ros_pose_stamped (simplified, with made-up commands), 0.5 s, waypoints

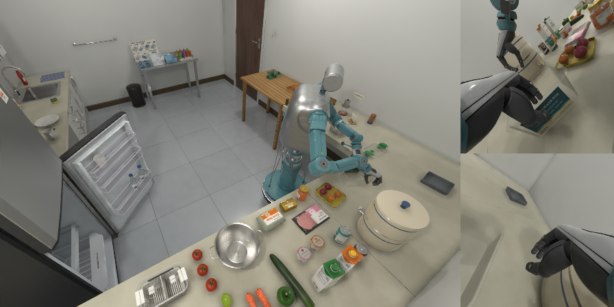R 475 -355 890, 17 0 -99, 99 0 17, 20, tips 16 29 124, 21 65 126, 4 64 126. L 414 -167 823, 6 -29 -95, -20 93 -30, 26, tips 15 -26 124, 21 -67 126, 4 -67 125. Base. Camera -119 -1445 1950, -23 70 -68, 95 30 -1
right_pose: {position: {x: 0.4754, y: -0.3553, z: 0.8903}, orientation: {x: 0.704, y: 0.706, z: 0.059, w: 0.060}}
right_gripper: {position: 0.0204}
right_thumb: {thumb_x: 0.0157, thumb_y: 0.0290, thumb_z: 0.1245}
right_index: {index_x: 0.0211, index_y: 0.0646, index_z: 0.1257}
right_middle: {middle_x: 0.0040, middle_y: 0.0644, middle_z: 0.1257}
left_pose: {position: {x: 0.4138, y: -0.1667, z: 0.8226}, orientation: {x: -0.105, y: 0.983, z: -0.149, w: 0.014}}
left_gripper: {position: 0.0264}
left_thumb: {thumb_x: 0.0152, thumb_y: -0.0259, thumb_z: 0.1240}
left_index: {index_x: 0.0209, index_y: -0.0674, index_z: 0.1255}
left_middle: {middle_x: 0.0041, middle_y: -0.0674, middle_z: 0.1249}
base: {forward: 0.0000, left: 0.0000, turn_left: 0.000}

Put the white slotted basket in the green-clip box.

right_gripper: {position: 0.0208}
right_thumb: {thumb_x: 0.0158, thumb_y: 0.0292, thumb_z: 0.1239}
right_middle: {middle_x: 0.0038, middle_y: 0.0650, middle_z: 0.1253}
left_pose: {position: {x: 0.4137, y: -0.1663, z: 0.8772}, orientation: {x: -0.105, y: 0.984, z: -0.146, w: 0.013}}
left_gripper: {position: 0.0262}
left_thumb: {thumb_x: 0.0159, thumb_y: -0.0258, thumb_z: 0.1239}
left_index: {index_x: 0.0217, index_y: -0.0673, index_z: 0.1259}
left_middle: {middle_x: 0.0040, middle_y: -0.0676, middle_z: 0.1247}
